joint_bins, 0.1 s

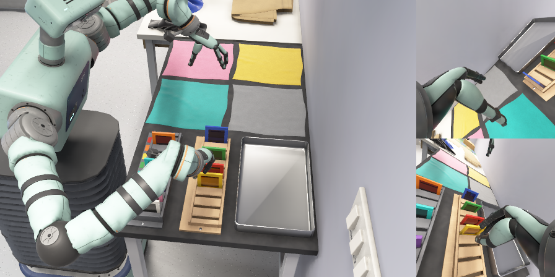R joints 62 75 -28 110 126 -78 15, 516 -198 131, -9 17 -98, 57 82 9, 16, tips 12 25 105, 18 54 105, 3 54 105. L joints 108 69 -57 122 117 -116 116, 500 136 232, 0 0 -100, -100 0 0, 81, tips 13 10 103, 18 -89 104, 3 -90 105. Torso joints 138. Base. Camera 628 -935 973, -8 71 -70, 99 11 0

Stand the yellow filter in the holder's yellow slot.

133 122 125 122 133 120 120 48 128 128 128 128 128 128 128 128 128 128 128 128 128 128 128 128 255 128 128 128 128 128 128 128 128 128 128 128 128 128
